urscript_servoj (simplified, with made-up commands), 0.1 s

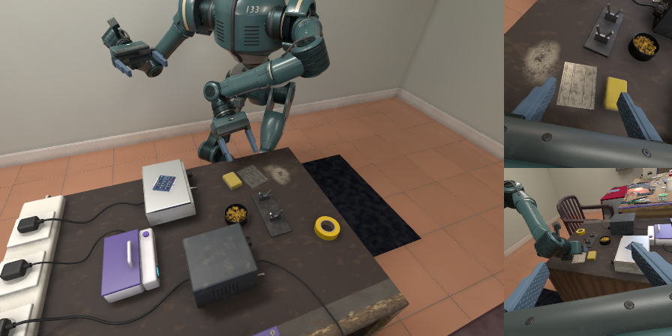R joints 21 40 -3 118 -78 64 -38, 451 -145 265, 34 92 -17, 94 -35 0, 110. L joints 92 23 -116 104 -125 103 142, 485 200 71, 40 63 -66, 84 -54 -1, 82. Torso joints 245. Camera 1046 478 574, -68 -30 -67, -42 91 2
right: servoj([0.3666, 0.6955, -0.0548, 2.0562, -1.3569, 1.1087, -0.6598])
right: rq_move(0)
left: servoj([1.5987, 0.3969, -2.0330, 1.8100, -2.1837, 1.8030, 2.4837])
left: rq_move(65)
set_torso([0.245])

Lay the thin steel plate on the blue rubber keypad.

left: servoj([1.5757, 0.4114, -2.0444, 1.7966, -2.1926, 1.8010, 2.5053])
